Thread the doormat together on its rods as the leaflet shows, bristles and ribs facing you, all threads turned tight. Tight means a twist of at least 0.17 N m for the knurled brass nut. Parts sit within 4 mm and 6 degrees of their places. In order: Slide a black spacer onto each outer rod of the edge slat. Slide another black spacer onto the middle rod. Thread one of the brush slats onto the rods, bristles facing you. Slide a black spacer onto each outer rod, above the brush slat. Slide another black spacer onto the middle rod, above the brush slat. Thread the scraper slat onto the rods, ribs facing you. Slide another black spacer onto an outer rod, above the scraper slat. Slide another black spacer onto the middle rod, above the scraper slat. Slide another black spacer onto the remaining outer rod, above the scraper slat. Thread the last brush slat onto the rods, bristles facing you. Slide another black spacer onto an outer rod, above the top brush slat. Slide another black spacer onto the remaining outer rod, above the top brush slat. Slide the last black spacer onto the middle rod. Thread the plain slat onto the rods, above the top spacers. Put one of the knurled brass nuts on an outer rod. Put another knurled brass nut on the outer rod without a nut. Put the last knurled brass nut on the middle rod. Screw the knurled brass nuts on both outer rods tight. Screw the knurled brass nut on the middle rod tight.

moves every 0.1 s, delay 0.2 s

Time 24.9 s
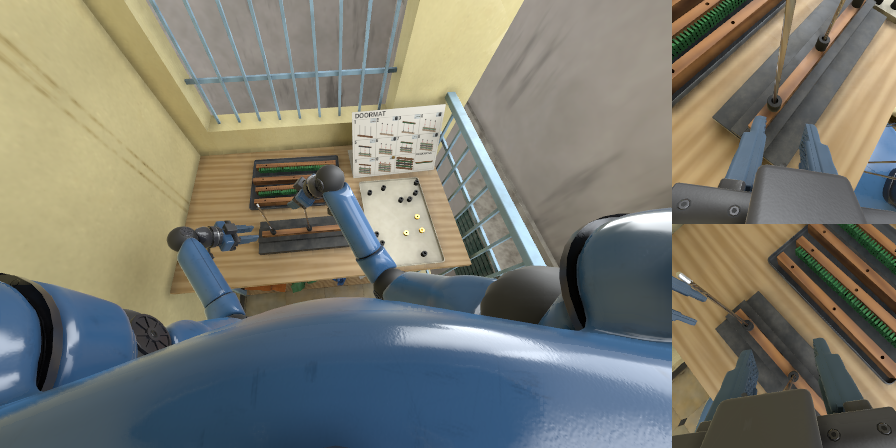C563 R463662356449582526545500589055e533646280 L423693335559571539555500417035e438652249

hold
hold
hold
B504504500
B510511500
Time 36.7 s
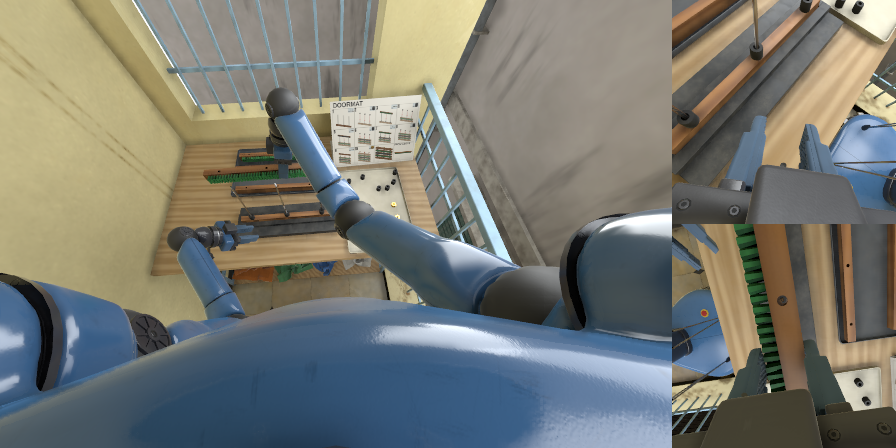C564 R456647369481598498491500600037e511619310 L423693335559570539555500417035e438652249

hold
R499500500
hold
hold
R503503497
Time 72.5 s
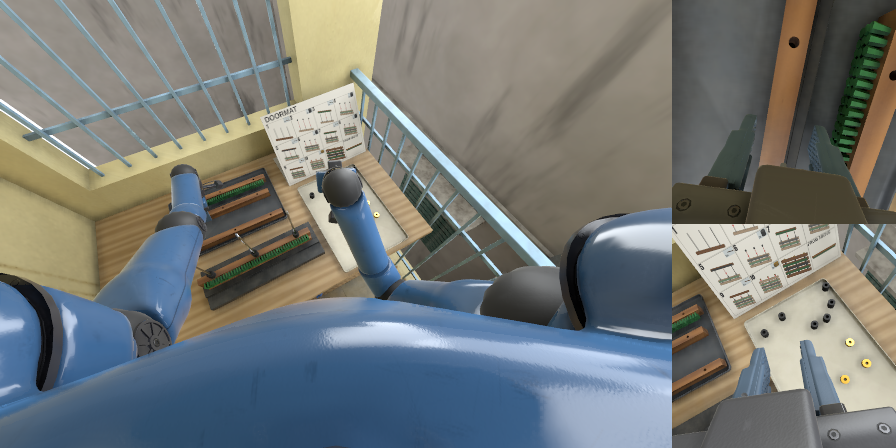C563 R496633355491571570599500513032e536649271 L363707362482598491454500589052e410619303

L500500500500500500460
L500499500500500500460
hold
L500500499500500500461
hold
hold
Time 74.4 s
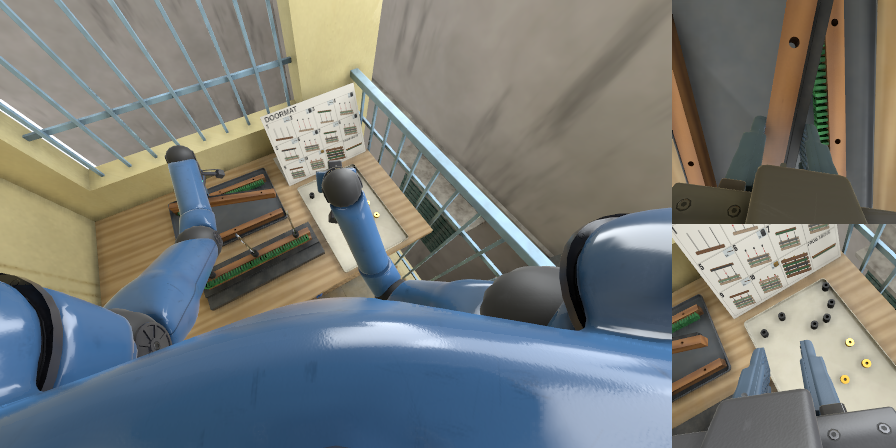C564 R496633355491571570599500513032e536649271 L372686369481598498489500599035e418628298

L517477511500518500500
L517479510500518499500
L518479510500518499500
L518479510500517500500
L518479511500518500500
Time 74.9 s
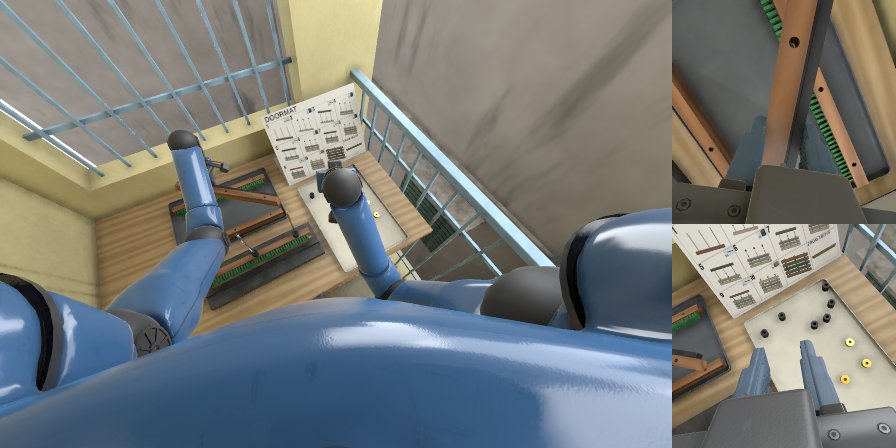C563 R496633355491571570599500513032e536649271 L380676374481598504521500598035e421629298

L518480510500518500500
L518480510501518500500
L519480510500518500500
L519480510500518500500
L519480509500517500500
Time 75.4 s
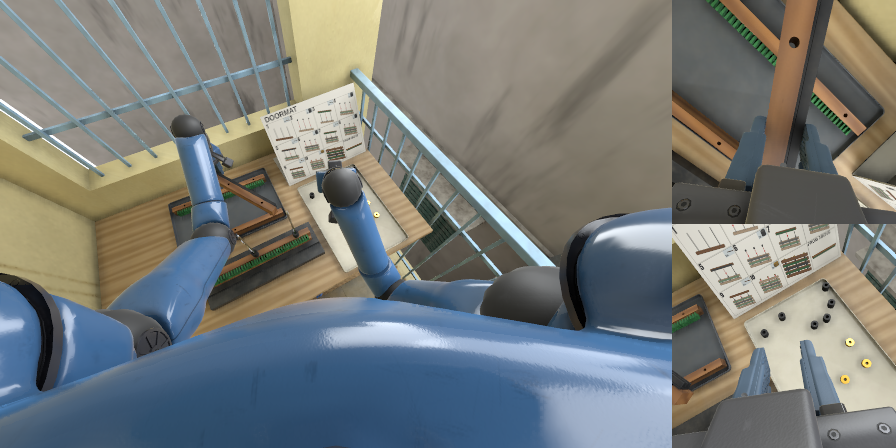C564 R496633355491571570599500513032e536649271 L390665380483598511554500584035e425628300

L520481509500518500500
L520482509500518500500
L520482509500518500500
L521483509500518500500
L521483508500518500500
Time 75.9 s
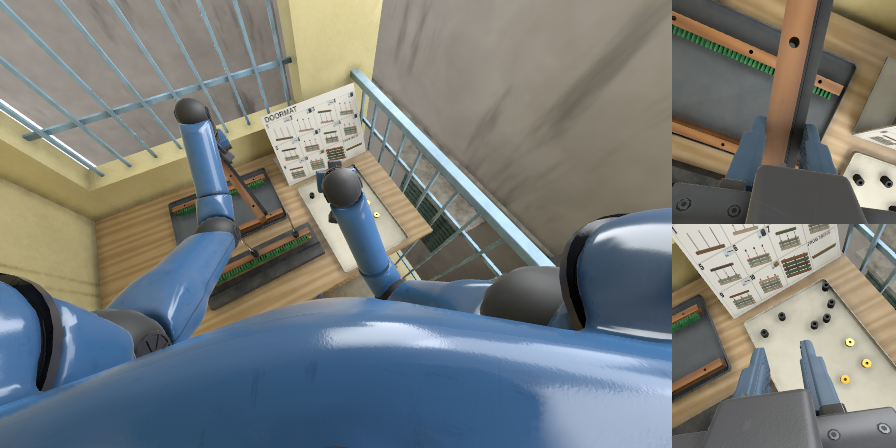C564 R496633355491571570599500513032e536649271 L402654386487598517582500558035e428626304

L521484508500518499500
L522484508500518499500
L522485508500517500500
L522485508500517500500
L522486507500518500500
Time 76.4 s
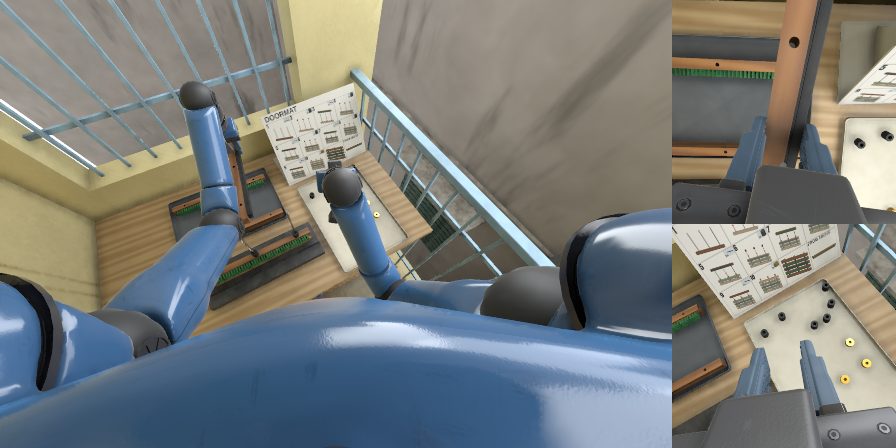C564 R496633355491571570599500513032e536649271 L414645391494598521597500526035e432622308

L523487507500518499500
L524488506500518499500
L523488506500518500500
L524489506500518500500
L525490506500518500500
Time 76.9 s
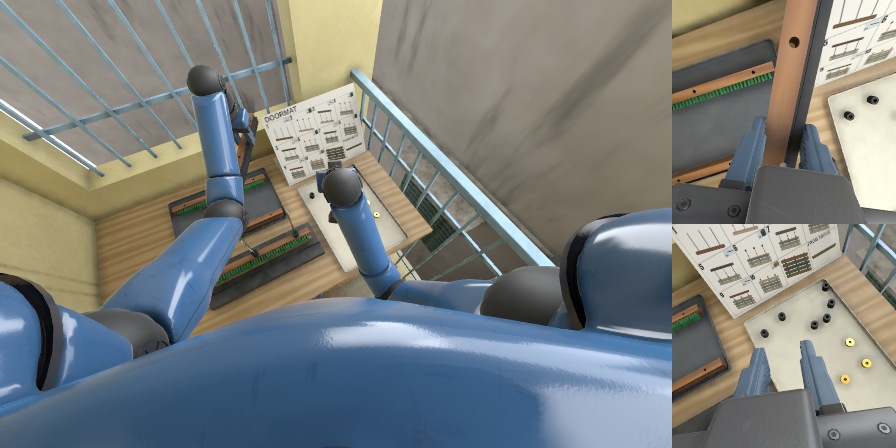C564 R496633355491571570599500513032e536649271 L426639395503597523600500491035e435618312

L525490506500518500500
L525491505499518500500
L525492505499518500500
L525492505499518500500
L525493504499518501500
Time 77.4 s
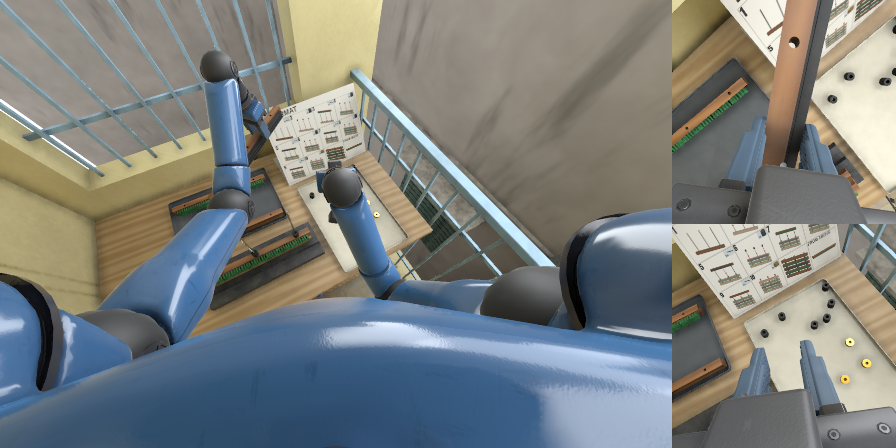C564 R496633355491571570599500513032e536649271 L440634399510597520590500457035e439613316

L526493504499518501500
L526493504500518501500
L526494503500518501500
L525494503499517501500
L522494503499515501500
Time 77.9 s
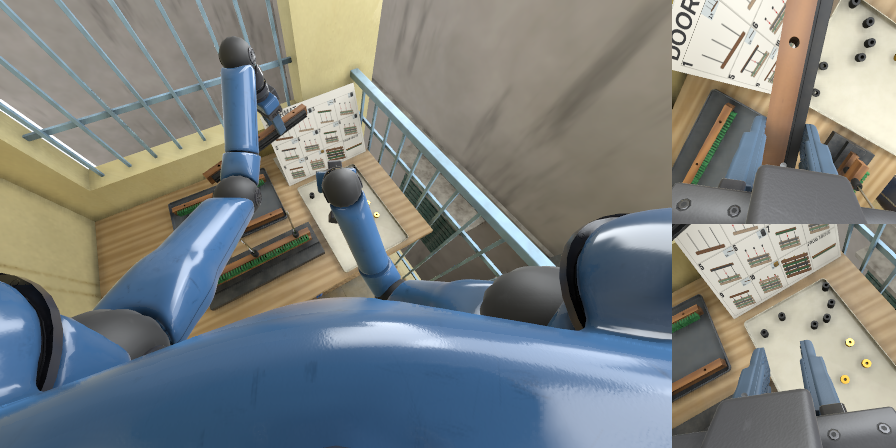C564 R496633355491571570599500513032e536649271 L454631401515598515569500428035e445607320

L519495502499513501500
L514497501499509501500
L509497501500506501500
L504497500500503501500
hold
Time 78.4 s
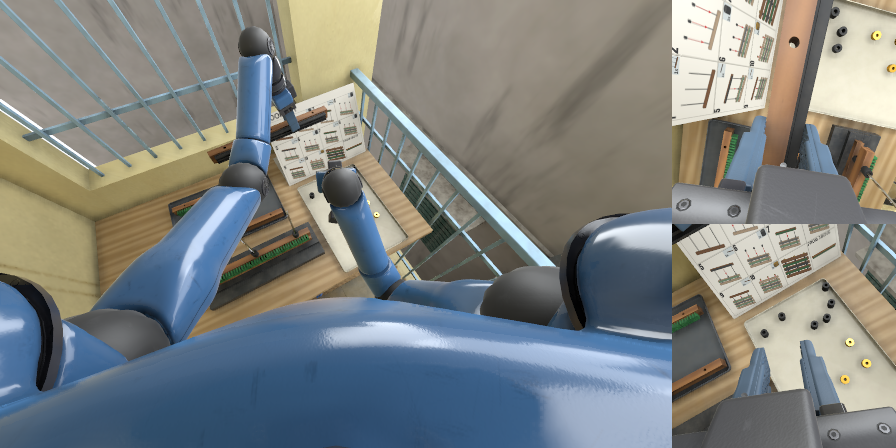C564 R496633354491571570599500513032e536649271 L465629403517598510550500413035e450601323

L500498499500500500500
hold
hold
B494501500
B484502500
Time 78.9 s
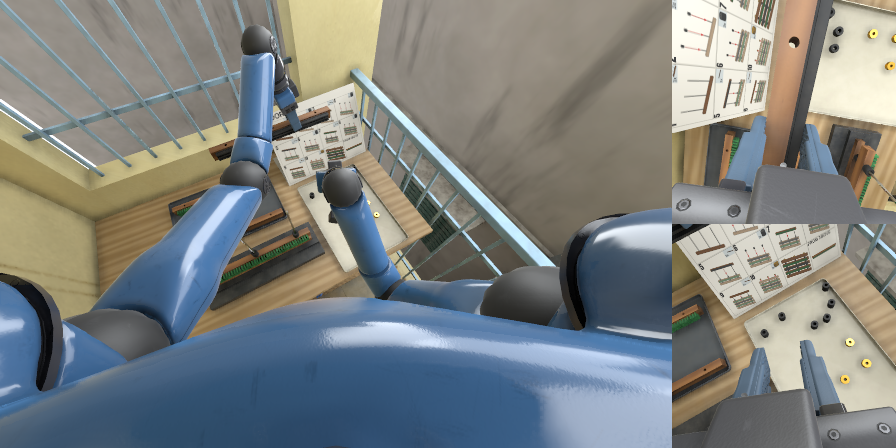C564 R496633355491571570599500513032e536649271 L465629403518598510548500412035e450601323

B473503500
B463504500
B454505501
B446505501
B441506500
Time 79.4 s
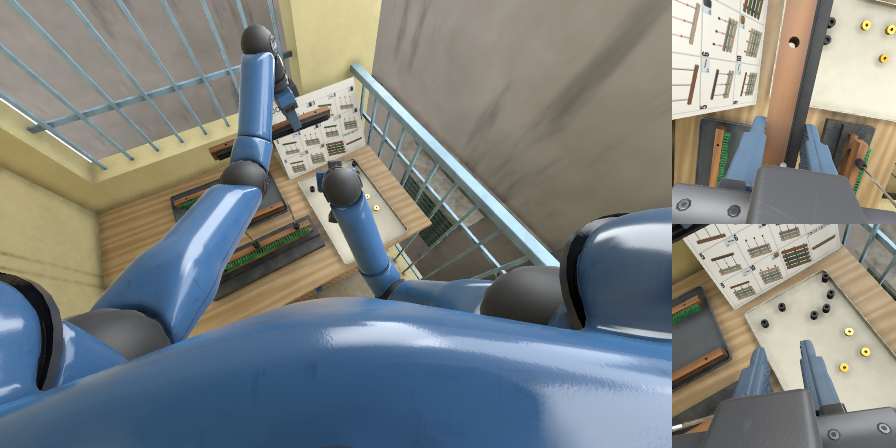C564 R496633354491571569599500513032e536649269 L465629402518598509548499412035e450601322

L500499499 B438507500
B435507501
B435506501
B437506500
B442506500
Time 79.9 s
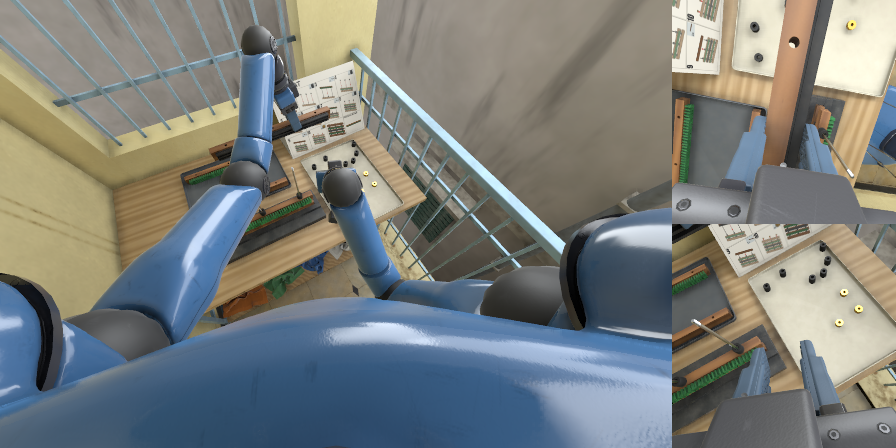C564 R496633354491571570599500513032e536649271 L465629403518598509548500412035e450601323

B447506500
B455505501
B463504501
B473503500
B484502500
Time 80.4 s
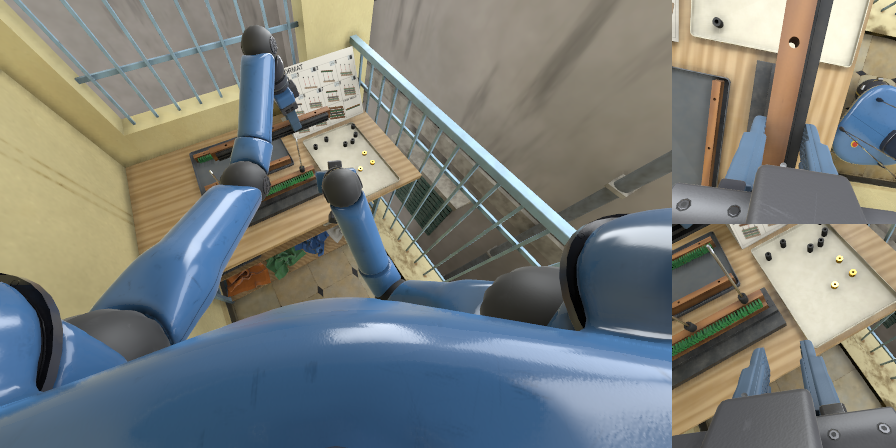C563 R496632355491571570599500513032e536649270 L465628403518598510548500412035e450601323

hold
hold
L494504503 B500500500
L486504501
L477504497
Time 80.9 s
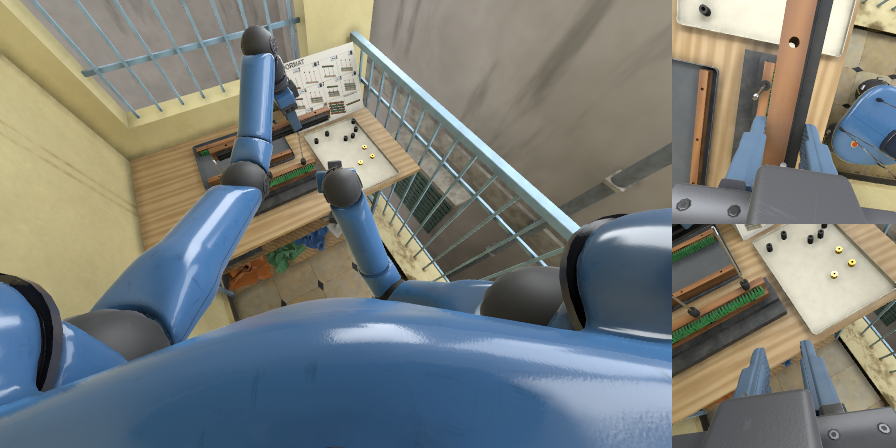C564 R496633354491571570599500513032e536649271 L465629403518598510548500412035e449601323

L472505495
L473507497
L477508499499500501500
L482506501
L489503500
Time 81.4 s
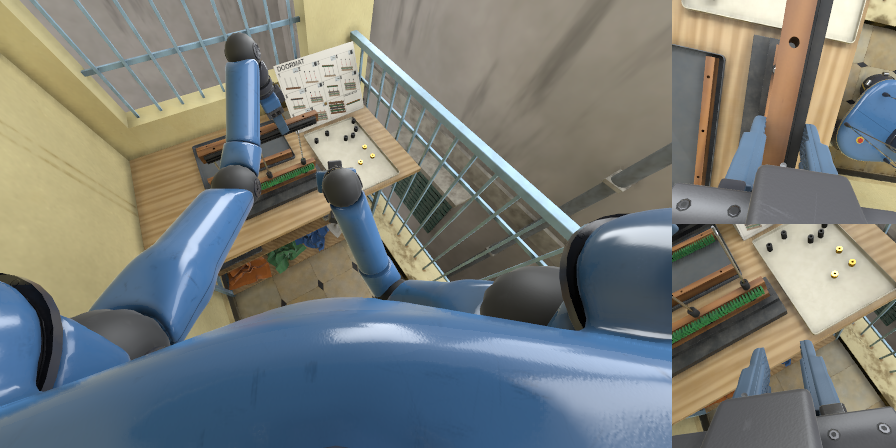C563 R496632355491571570599500513032e536649272 L453633403518598510548500412035e443604323

L494500499
hold
hold
hold
L501501499
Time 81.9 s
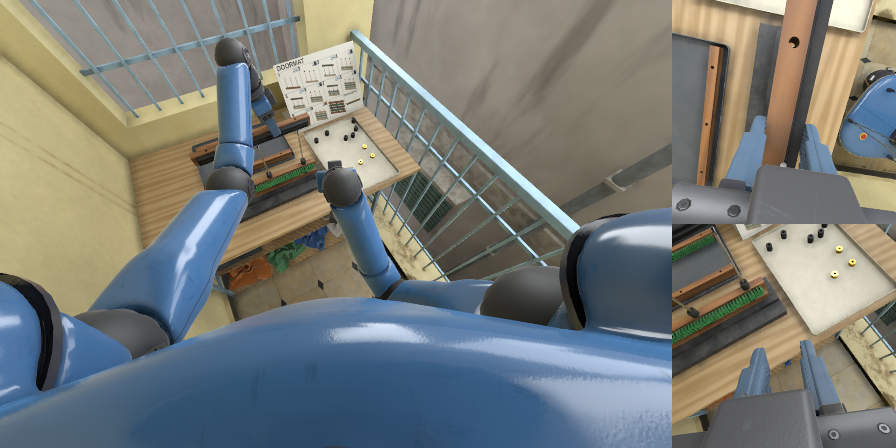C563 R496633355491571570599500513032e536649271 L448635403517598509548499412035e441604322

L502504499
L501505499
L500505499
L500506499
L500507499
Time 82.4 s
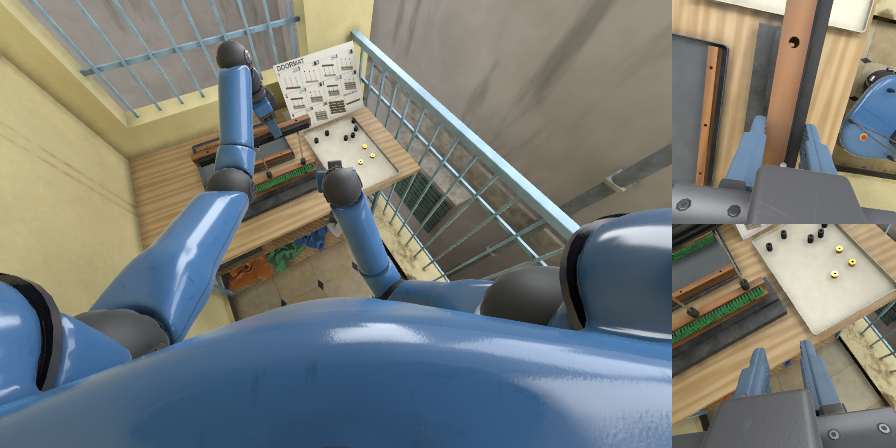C564 R496633354491571570599500513032e536649271 L448637402517598509548500412035e441605321

hold
hold
L501499500
L501494500
L500489500
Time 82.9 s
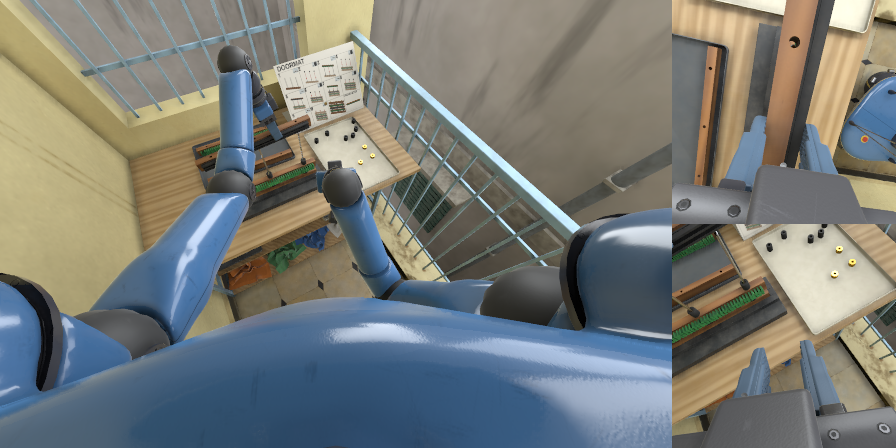C563 R496633355491571570599500513032e536649271 L448638403518598510548500412035e441606321

L501487500
L501491499
hold
hold
hold
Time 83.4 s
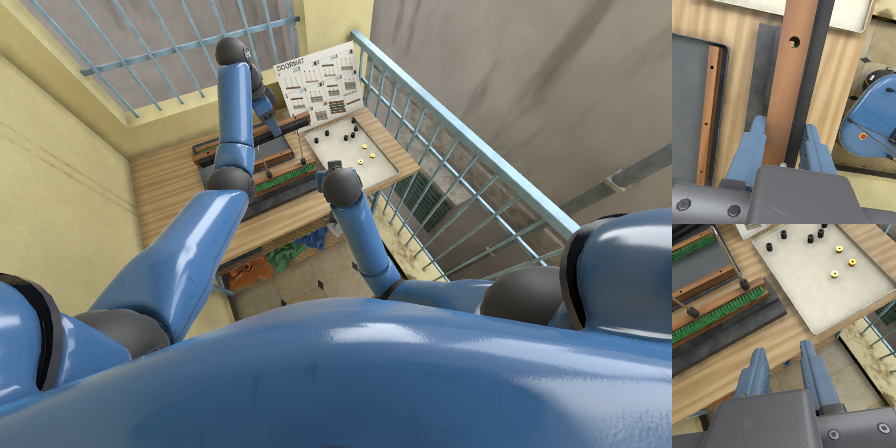C563 R496633355491571570599500513032e536649271 L448634402517598509548500412035e441604322

hold
hold
L500498499
L500498498
hold
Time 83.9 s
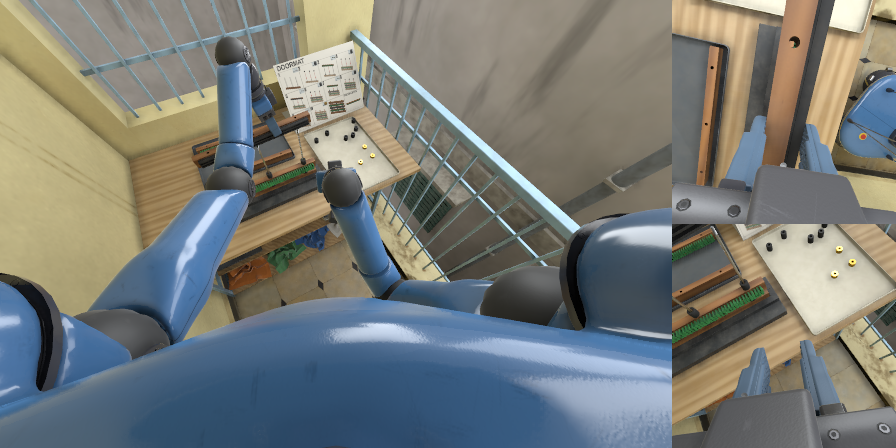C564 R496633355491571570599500513032e536649271 L448634402517598509548499412035e441604322

hold
hold
L500500499499501503500
L500500499498501504500
L500500499499501503500
L500499499
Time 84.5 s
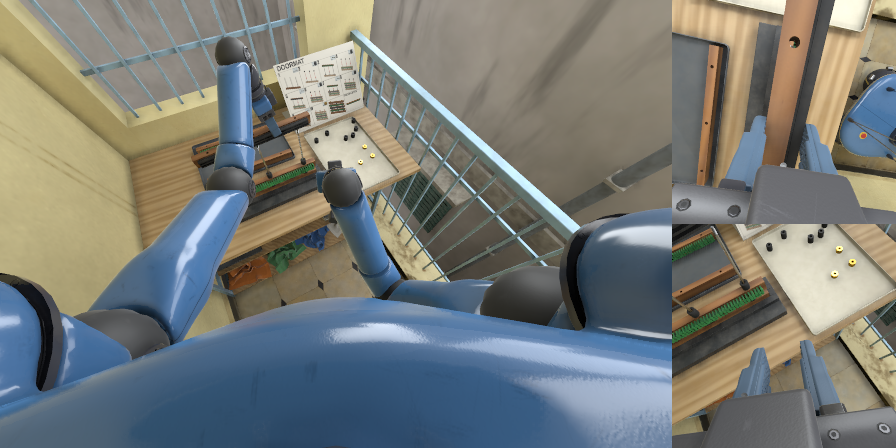C564 R496633355491571570599500513032e536649271 L448634402516598508548500412035e441604322

hold
hold
L500498499499499501500
hold
hold
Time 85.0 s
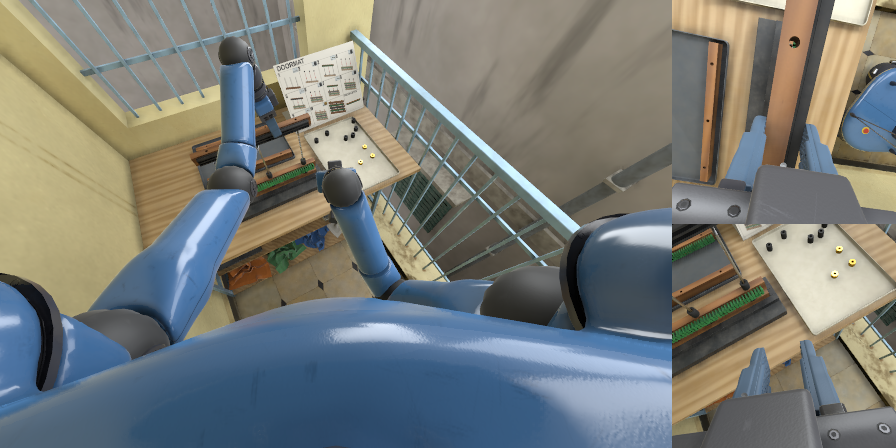C564 R496633355491571570599500513032e536649271 L448634402514599507547500412035e442603322

hold
L499501499
L499503499
L500505500
L500505500
L500506499
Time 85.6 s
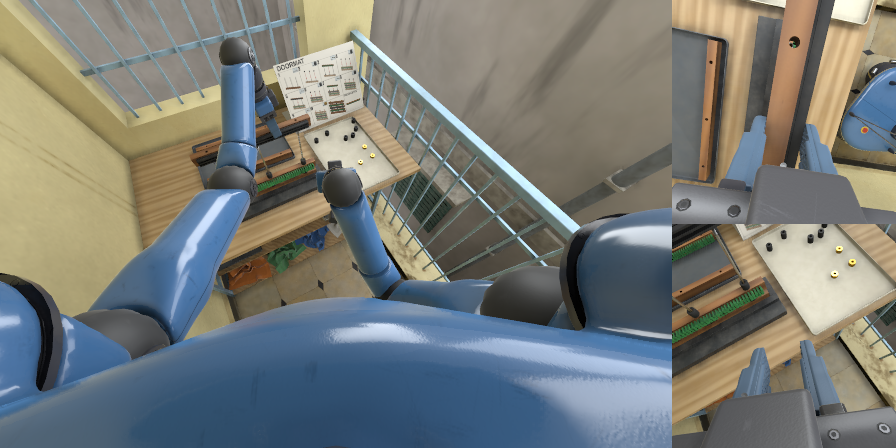C564 R496633355491571570599500513032e536649271 L448635402513599507548500412035e442604322

L500506499
L500503499
L500500499
hold
hold
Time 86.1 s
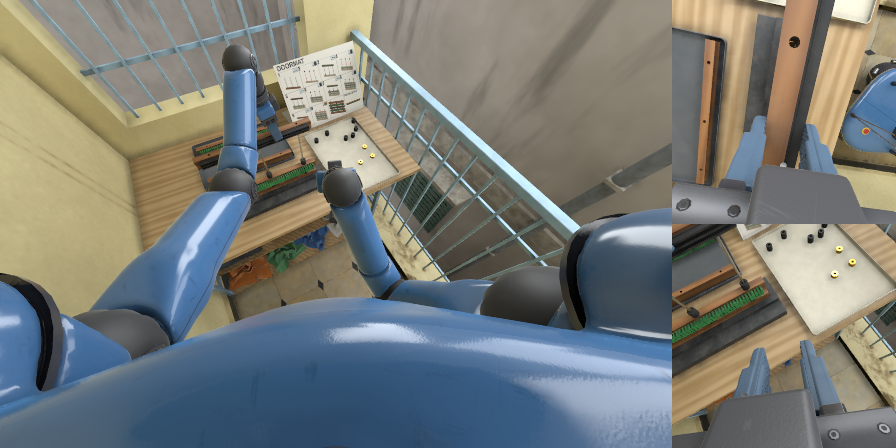C564 R496633355491571570599500513032e536649271 L448639402513599507548500412035e442605321

L500505499
L500513499
L500521500
L500525500
L500528499
L500528499
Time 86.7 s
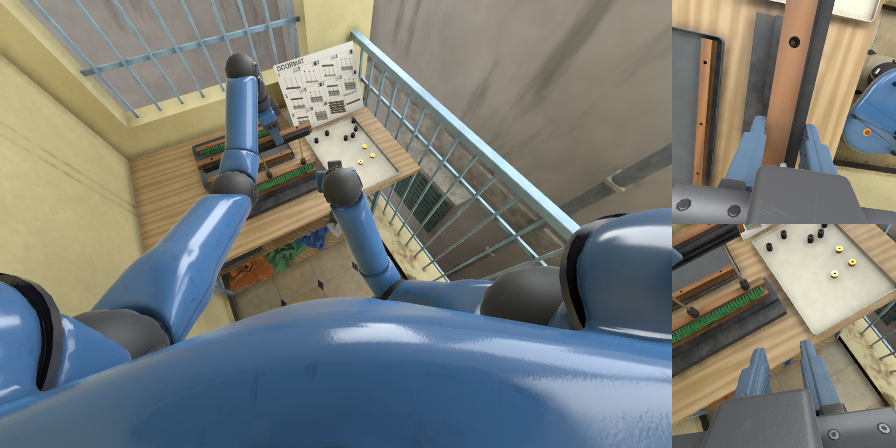C563 R496633355491571570599500513032e536649271 L448646402514599507548500412035e442608320

L500528500
L500528500
L500529499
L500528499
L499524499
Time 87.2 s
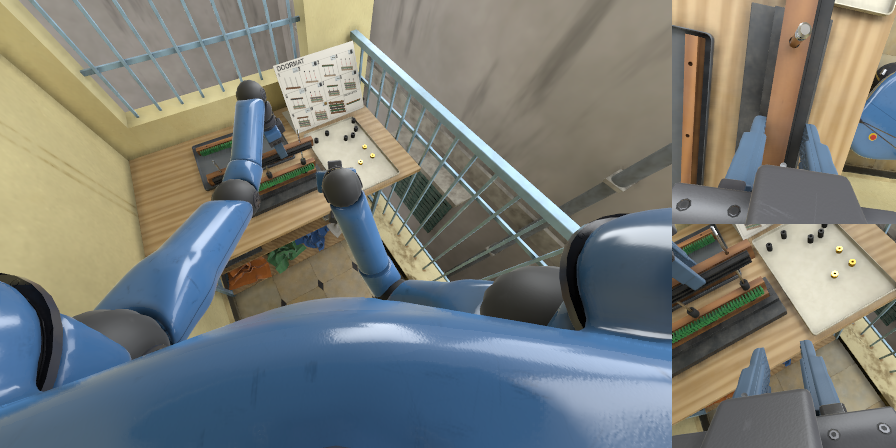C564 R496633355491571570599500513032e536649271 L448663402514599507547499412035e442611318

L499520499
L500514500
L500508500
L500502500
L500500499
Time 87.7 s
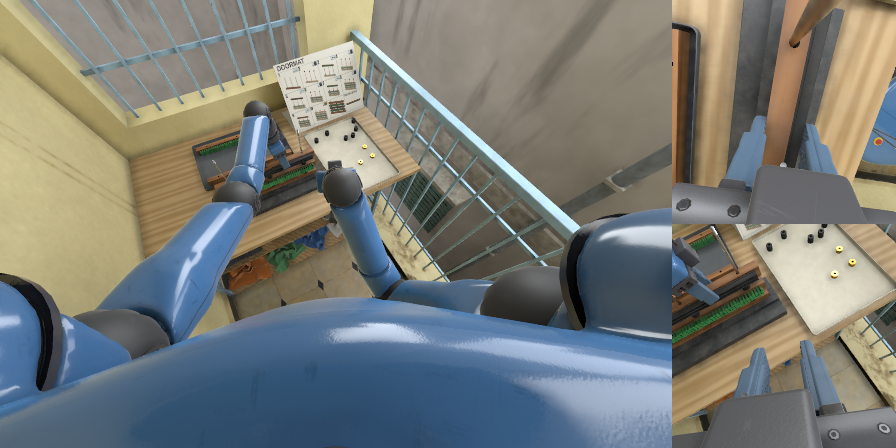C564 R496633355491571570599500513032e536649271 L448675402514599507548500412035e442611318

L500499499
hold
hold
L500500499500500500514
hold
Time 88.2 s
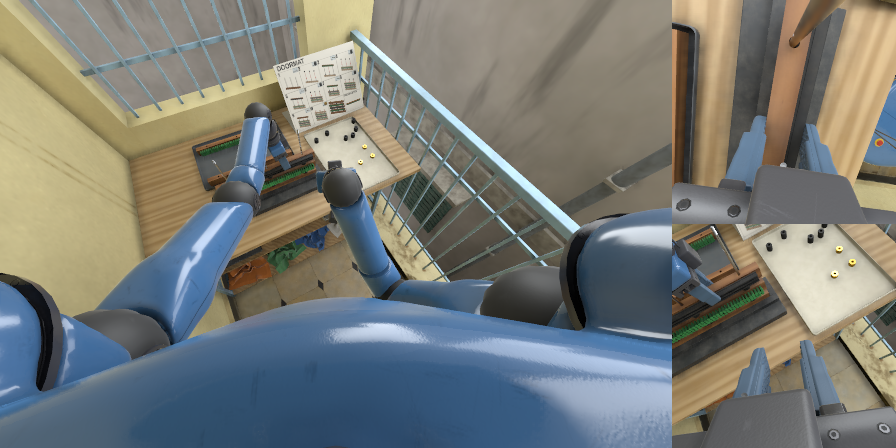C563 R496633355491571570599500513032e536649271 L448675402514599507548500412035e442611318

hold
hold
hold
hold
L500490500
L502480499
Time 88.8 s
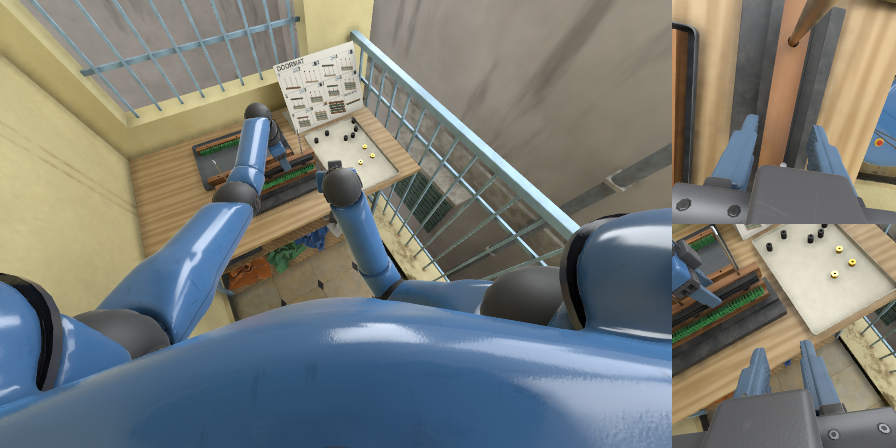C563 R496633355491571570599500513032e536649271 L448675402514599507548500412049e442611318

L510474495501497498500
L519477490503493496489
L527488484504490494500
L532501479505487492500
L531509477506486491500
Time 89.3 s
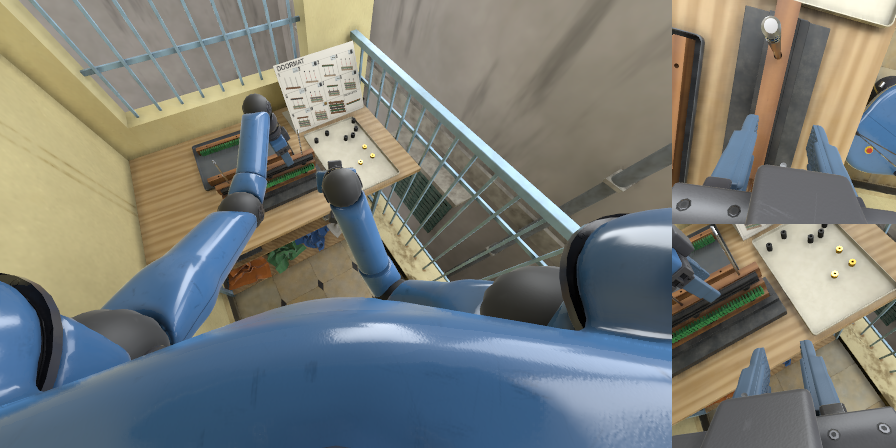C563 R496633355491571570599500513032e536649271 L456665398518598513556501417049e445620311

L528512477506486491500
L525514478506485492500
L523515478507485493500
L521516479507485494500
L520517480507485495500
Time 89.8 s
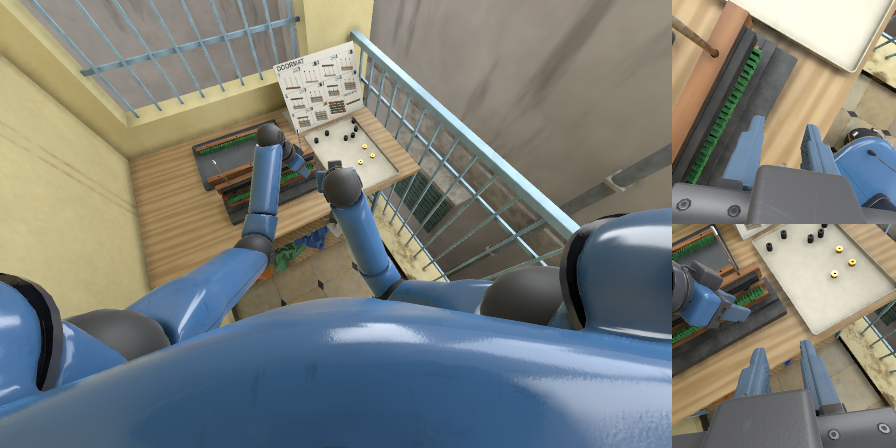C563 R496633355491571570599500513032e536649271 L469670387526592529575500434038e448635295

L520517481507485495500
L520518482507485496500
L521518484507485497500
L523518486507485497500
L526518489507484497500
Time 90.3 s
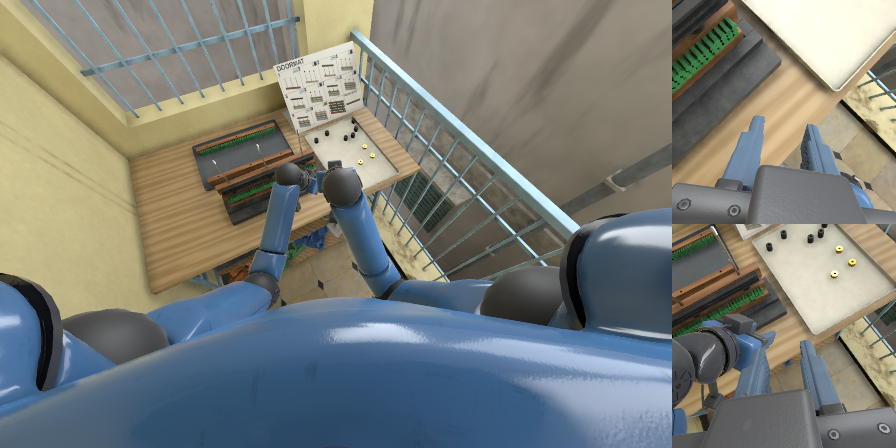C563 R496633355491571570599500513032e536649271 L482681376521584550592500461038e451648270

L529519492506484498500
L533519496506484499500
L537518500506483499500
L541517505505483499500
L542516508505484500500
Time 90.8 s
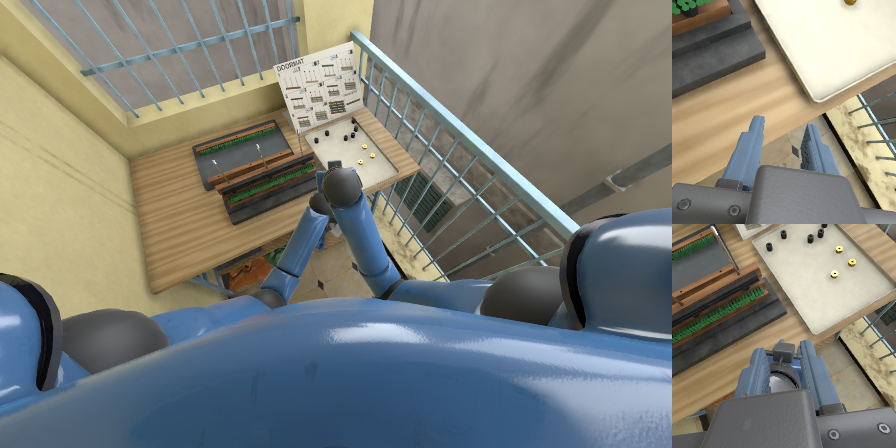C563 R496633355491571570599500513032e536649271 L499691372506577564600500491038e457649265

L537513508505486500500
L529511507504488500500
L520507506503491500500
L512504504502494499500
L505502501501497499500
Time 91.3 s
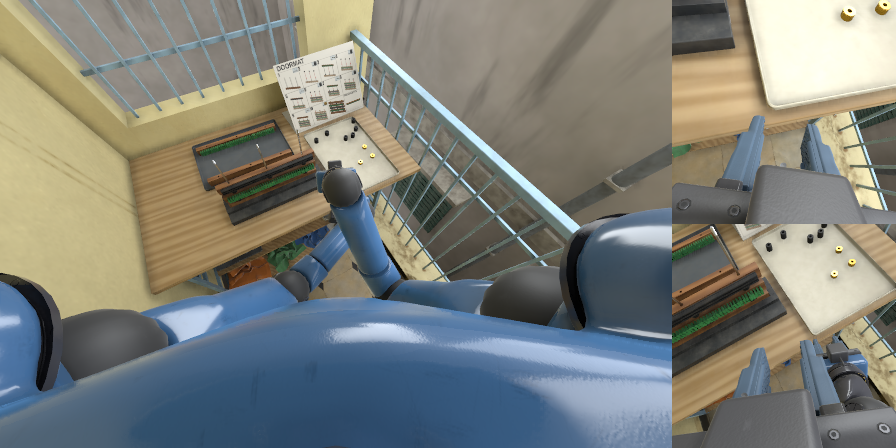C563 R496633355491571570599500513032e536649271 L516698376488571569599501516038e472641275

L501500500500499500500
hold
hold
hold
B502499501
B505497504
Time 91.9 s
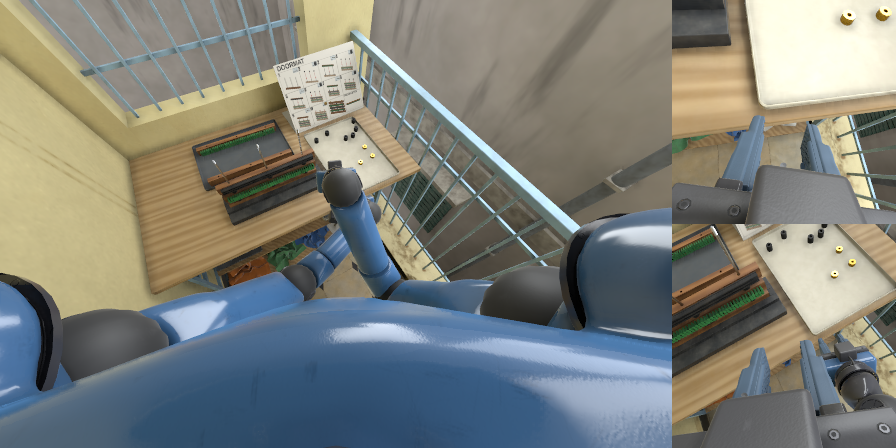C563 R496633355491571570599500513032e536649271 L518699377487571569598500519038e475640277

B510495506
B514493508
B517492511
B520490513
B524488515
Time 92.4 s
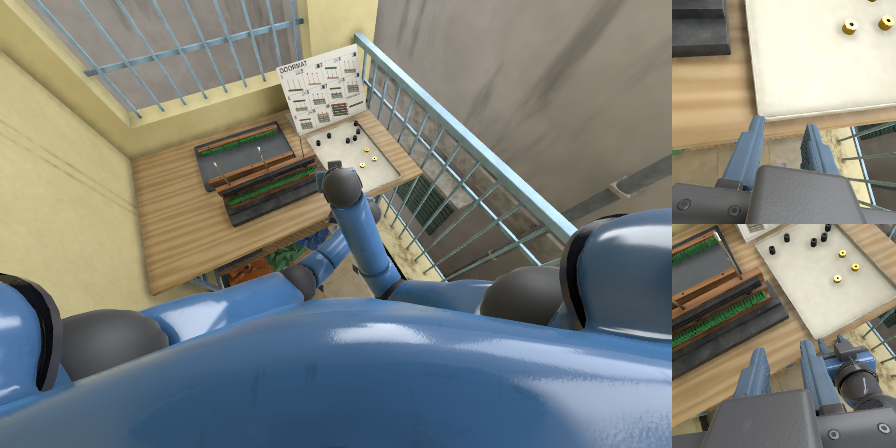C563 R496632355491571570599500513032e536649271 L518699377487571569598500519038e475640277

B527486517
B530486519
B533485521
B535483522
B536482523
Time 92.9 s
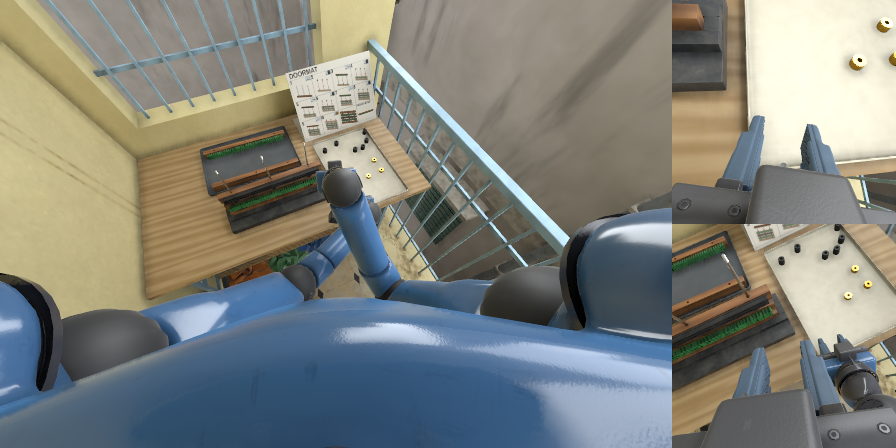C563 R496632355491571570599500513032e535649269 L518699377487571570598500519038e474640276

B537482524
B538482524
B539481525
L500500500 B540481525
B540481525
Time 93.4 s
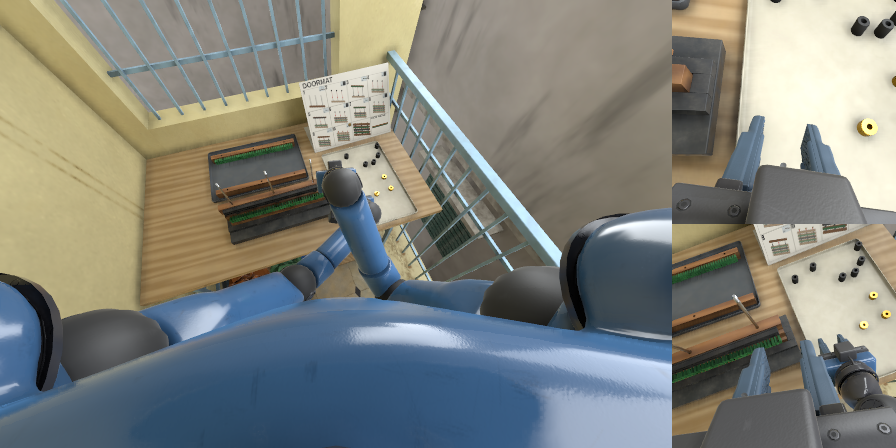C563 R496632355491571570599500513032e536649271 L518699377487571569598500519038e474640277

B539481525
B538481524
B536482523
B534483522
B533484521
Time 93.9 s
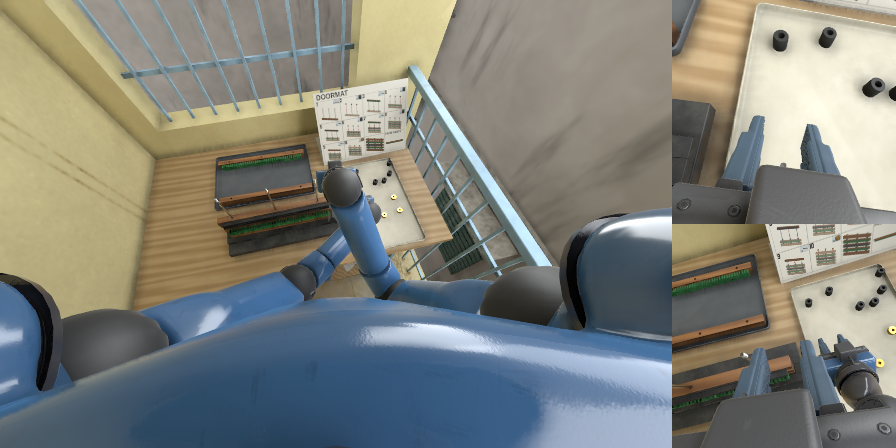C564 R496633354491571570599500513032e536649271 L518699377487571569598500519038e474640277

B531485519
B527487517
B524488516
B521490514
B518491511
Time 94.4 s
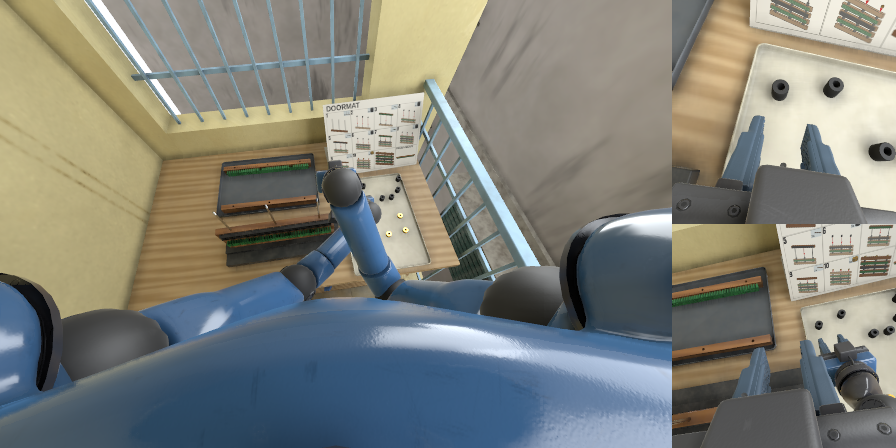C564 R496633354491571570599500513032e536649270 L518699377487571569598500519038e474640276

B514493508
B510495506
B506497504
hold
hold
